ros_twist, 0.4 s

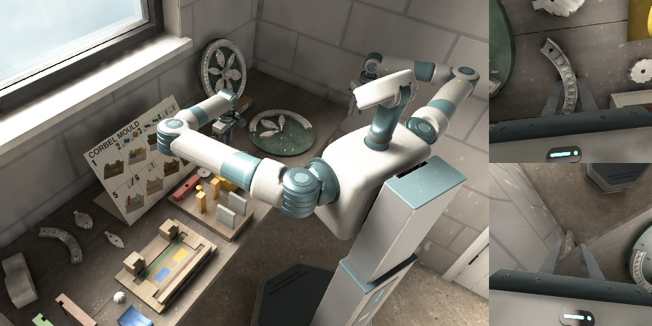R 485 -483 87, 0 0 -100, 30 96 0, 41. L 621 138 14, 0 0 -100, -42 91 0, 30. Base. Camera -373 756 1116, 57 -42 -71, -53 -84 7

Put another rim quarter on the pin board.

right_twist: {linear: {x: 0.000, y: 0.000, z: 0.000}, angular: {x: 0.00, y: 0.00, z: 0.00}}
right_gripper: {position: 0.041}
left_twist: {linear: {x: -0.006, y: -0.013, z: 0.062}, angular: {x: 0.00, y: 0.00, z: 0.00}}
left_gripper: {position: 0.021}
cmd_vel: {linear: {x: 0.000, y: 0.000}, angular: {z: 0.000}}
